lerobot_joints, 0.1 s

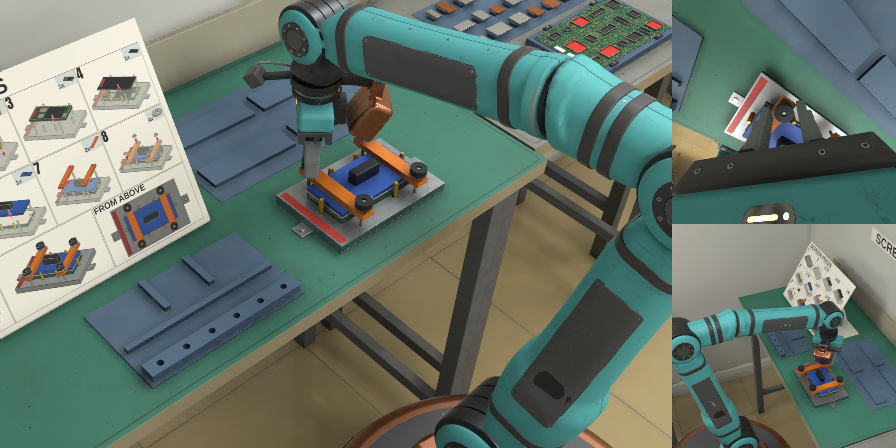R joints -11 -19 122 0 77 132, 451 74 60, 0 0 -100, 85 -53 0, 34. Camera -451 742 984, 57 -46 -68, -58 -81 6
{"j1.pos": -10.7, "j2.pos": -18.8, "j3.pos": 121.8, "j4.pos": 0.0, "j5.pos": 76.9, "j6.pos": 132.5, "grip.pos": 31}

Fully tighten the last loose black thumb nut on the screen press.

{"j1.pos": -10.7, "j2.pos": -19.1, "j3.pos": 120.0, "j4.pos": 0.0, "j5.pos": 79.0, "j6.pos": 132.5, "grip.pos": 64}
